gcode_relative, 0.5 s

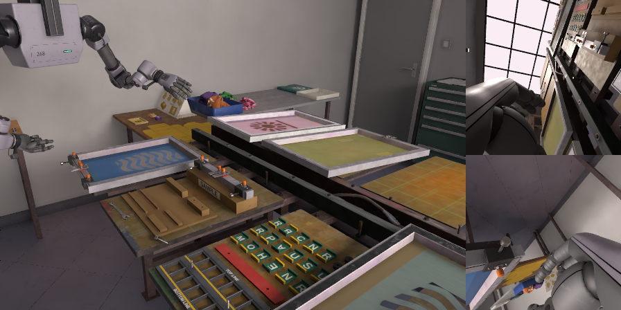R 84 -101 117, 37 93 0, -73 29 -62, 16, tips 15 25 124, 22 68 126, 5 44 74, -11 40 66, -27 38 59. L 427 413 282, 42 53 -74, -90 36 -26, 96, tips 15 12 123, 26 -105 124, 5 -106 125, -16 -106 122, -40 -102 103. Base. Camera 1662 -883 668, -54 76 -36, 81 58 0

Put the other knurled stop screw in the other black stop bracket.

T1 G91 G1 X0.0 Y0.0 Z0.0 A0.0 B0.0 C0.0 S16.1
M100 (base) 29.8 11.2 0.0
